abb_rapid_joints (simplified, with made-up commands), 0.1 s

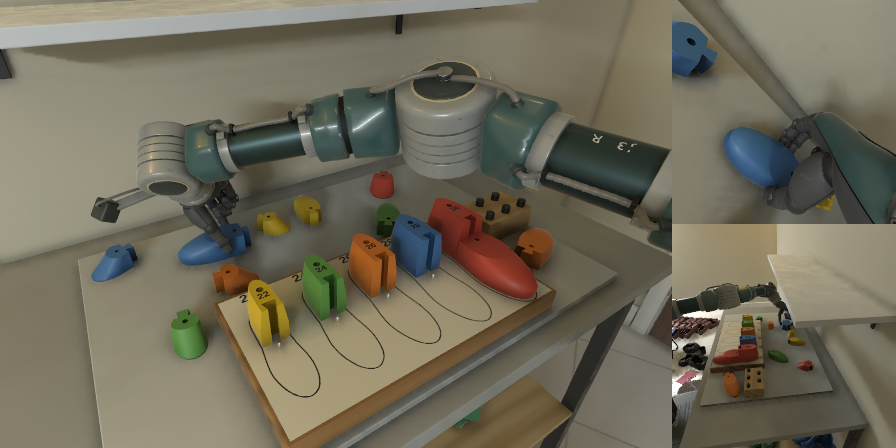R joints 96 -1 -112 47 68 -80 66, 720 -16 842, -11 -33 -94, 95 -33 0, 49, tips 15 14 125, 24 80 125, 6 76 126, -10 40 66, -21 39 59. Torso joints 559. Base. Camera 167 221 1226, 63 -56 -54, -67 -74 -1
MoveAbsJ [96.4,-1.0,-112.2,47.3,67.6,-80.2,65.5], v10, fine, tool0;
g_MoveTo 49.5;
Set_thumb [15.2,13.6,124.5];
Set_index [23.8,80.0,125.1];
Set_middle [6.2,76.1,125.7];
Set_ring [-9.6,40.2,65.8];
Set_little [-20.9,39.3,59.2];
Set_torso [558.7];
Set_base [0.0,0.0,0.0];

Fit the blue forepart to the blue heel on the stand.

MoveAbsJ [96.5,-1.0,-112.2,47.3,67.6,-80.2,65.6], v10, fine, tool0;
g_MoveTo 31.0;
Set_thumb [17.4,45.8,117.2];
Set_index [22.5,64.6,123.0];
Set_middle [5.3,61.1,120.3];
Set_ring [-9.6,40.2,63.3];
Set_little [-21.0,39.3,55.8];
Set_base [-0.1,0.0,0.0];
